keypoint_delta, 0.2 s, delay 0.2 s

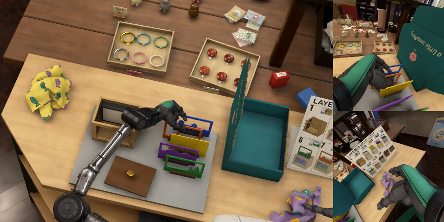R 575 1395 613, -39 65 65, 92 31 24, 96, tips 15 -12 123, 21 106 124, 4 106 125, -13 107 122, -28 104 102. L 192 1538 960, 71 69 -14, -20 1 -98, 9, tips 15 -30 124, 15 -64 126, 6 -43 74, -10 -40 66, -21 -39 60. Base. Camera 1694, 7 84 54, 100 -9 0

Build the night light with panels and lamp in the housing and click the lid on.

L503503498505495504503495495t500500500i500500500m500500500r500500501l500500500 B500500500
